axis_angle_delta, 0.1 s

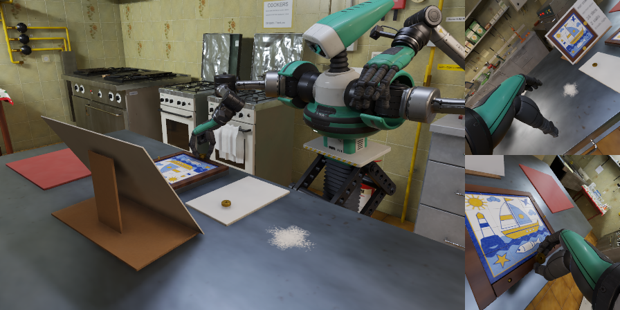R 519 -193 51, 2 -2 -100, 69 -72 3, 23, tips 16 27 124, 24 64 125, 6 67 125, -10 43 56, -22 42 51. L 380 366 307, 16 0 -99, -99 0 -16, 96, tips 15 12 123, 21 -106 124, 4 -106 125, -13 -107 122, -28 -104 102. Base. Camera 1089 848 468, -53 -78 -34, -83 56 -1

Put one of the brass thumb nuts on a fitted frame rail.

right position: -0.1 0.0 0.0; rotation: 0.01 0.02 1.00 24.0; gripper: 3.4; thumb: -0.1 -0.5 0.0; index: 0.0 0.8 0.1; middle: 0.0 0.4 0.0; ring: 0.0 -0.3 0.3; little: 0.1 -0.3 0.3
left position: 0.0 0.0 0.0
base: 0.0 0.0 0.0
